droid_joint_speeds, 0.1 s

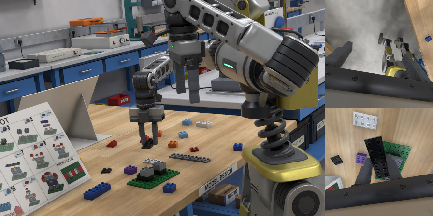R joints 71 76 -84 131 -102 83 -9, 314 -286 106, 0 0 -100, -90 44 0, 31. L joints 127 69 -88 117 -59 115 -124, 311 290 380, 0 0 -100, 0 -100 0, 110. Torso joints 477. Base. Camera 594 1448 628, -18 -96 -23, -97 21 -8

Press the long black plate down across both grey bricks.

[-0.12, -0.48, -0.01, 0.05, -0.27, 0.04, 1.19, 0.81, 0.00, 0.00, 0.00, 0.00, 0.00, 0.00, 0.00, 0.00, 0.000, 0.000, 0.000, 0.00]
